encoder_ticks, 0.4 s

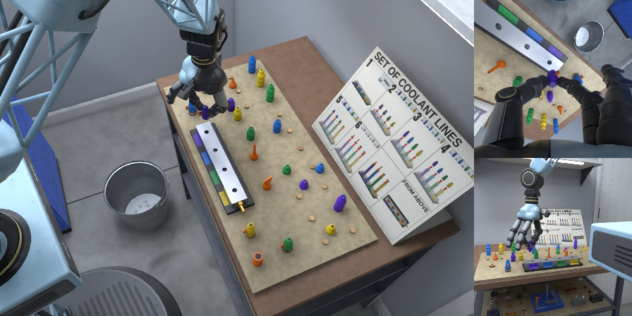R joints 8 38 33 115 -29 35 -71, 612 196 142, -2 5 -100, -41 91 6, 14, tips 0 -20 175, 30 96 176, 0 17 177, -30 96 176. Torso joints 581. Base. Camera 297 -450 957, 30 47 -83, 84 -54 0
2139,2484,2418,3360,1714,2443,1244,14,0,-20,175,30,96,176,0,17,177,-30,96,176,581,0,0,2048

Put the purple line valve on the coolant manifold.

2145,2485,2413,3373,1709,2433,1241,0,0,6,162,30,94,176,0,-24,153,-30,95,177,581,0,0,2048
